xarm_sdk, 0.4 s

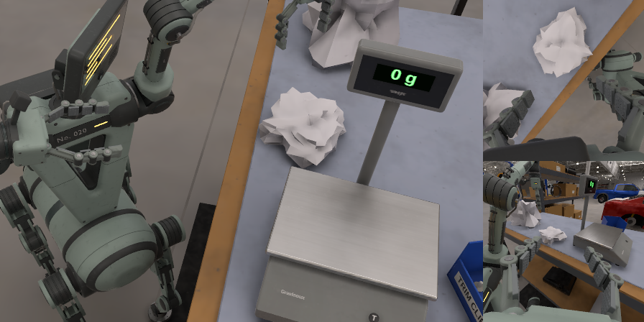R 390 -34 1259, 20 97 -17, 95 -23 -20, 87. L 324 483 1241, 2 1 -100, 4 -100 -1, 116. Camera 1055 -274 1920, -52 44 -73, 58 81 7
right.set_servo_cartesian([389.7, -33.8, 1258.9, -131.1, -74.8, 28.6])
right.set_gripper_position(639)
left.set_servo_cartesian([324.0, 482.7, 1241.1, -179.4, -1.4, 2.3])
left.set_gripper_position(850)

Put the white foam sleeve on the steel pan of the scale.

right.set_servo_cartesian([420.7, 42.1, 1243.8, -118.1, -65.2, 12.3])
right.set_gripper_position(190)
left.set_servo_cartesian([356.0, 520.4, 1202.9, -177.7, -6.1, 10.2])
